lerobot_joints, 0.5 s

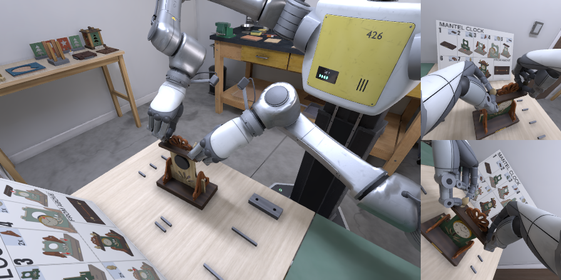R joints 101 69 -105 109 -117 38 -135, 631 -201 183, 18 -14 -97, 85 52 8, 0, tips 18 41 121, 20 55 122, 6 47 79, -11 44 71. L joints 58 28 -69 120 11 -79 129, 597 -106 180, 21 -67 -71, -96 -28 -2, 2, tips 18 -37 121, 19 -62 123, 7 -49 68, -11 -47 60. Torso joints 746. Base. Camera 817 249 539, -47 -63 -61, -79 62 -2
{"right_j1.pos": 101.1, "right_j2.pos": 69.1, "right_j3.pos": -104.8, "right_j4.pos": 109.3, "right_j5.pos": -116.6, "right_j6.pos": 38.3, "right_j7.pos": -135.4, "right_grip.pos": 0, "right_thumb_x.pos": 18.3, "right_thumb_y.pos": 41.3, "right_thumb_z.pos": 120.8, "right_index_x.pos": 19.9, "right_index_y.pos": 55.4, "right_index_z.pos": 121.6, "right_middle_x.pos": 6.4, "right_middle_y.pos": 46.7, "right_middle_z.pos": 79.2, "right_ring_x.pos": -10.7, "right_ring_y.pos": 43.6, "right_ring_z.pos": 71.2, "left_j1.pos": 57.6, "left_j2.pos": 28.5, "left_j3.pos": -69.2, "left_j4.pos": 120.3, "left_j5.pos": 11.4, "left_j6.pos": -79.3, "left_j7.pos": 129.0, "left_grip.pos": 2, "left_thumb_x.pos": 17.6, "left_thumb_y.pos": -37.2, "left_thumb_z.pos": 121.0, "left_index_x.pos": 18.9, "left_index_y.pos": -61.6, "left_index_z.pos": 122.9, "left_middle_x.pos": 7.3, "left_middle_y.pos": -48.8, "left_middle_z.pos": 67.9, "left_ring_x.pos": -10.9, "left_ring_y.pos": -47.2, "left_ring_z.pos": 59.7, "t1.pos": 745.9, "forward.pos": 0.0, "left.pos": 0.0, "turn_left.pos": 0.0}

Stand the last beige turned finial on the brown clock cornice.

{"right_j1.pos": 101.1, "right_j2.pos": 69.1, "right_j3.pos": -104.8, "right_j4.pos": 109.5, "right_j5.pos": -116.8, "right_j6.pos": 38.5, "right_j7.pos": -135.1, "right_grip.pos": 18, "right_thumb_x.pos": 15.9, "right_thumb_y.pos": 27.0, "right_thumb_z.pos": 122.1, "right_index_x.pos": 17.3, "right_index_y.pos": 74.8, "right_index_z.pos": 123.7, "right_middle_x.pos": 6.2, "right_middle_y.pos": 47.1, "right_middle_z.pos": 79.9, "right_ring_x.pos": -10.8, "right_ring_y.pos": 43.7, "right_ring_z.pos": 71.8, "left_j1.pos": 57.5, "left_j2.pos": 28.3, "left_j3.pos": -69.4, "left_j4.pos": 120.1, "left_j5.pos": 11.4, "left_j6.pos": -79.2, "left_j7.pos": 129.0, "left_grip.pos": 0, "left_thumb_x.pos": 20.5, "left_thumb_y.pos": -55.2, "left_thumb_z.pos": 114.9, "left_index_x.pos": 23.2, "left_index_y.pos": -43.2, "left_index_z.pos": 113.3, "left_middle_x.pos": 7.3, "left_middle_y.pos": -48.8, "left_middle_z.pos": 68.0, "left_ring_x.pos": -10.9, "left_ring_y.pos": -47.3, "left_ring_z.pos": 59.7, "t1.pos": 745.4, "forward.pos": 0.1, "left.pos": 0.0, "turn_left.pos": 0.0}
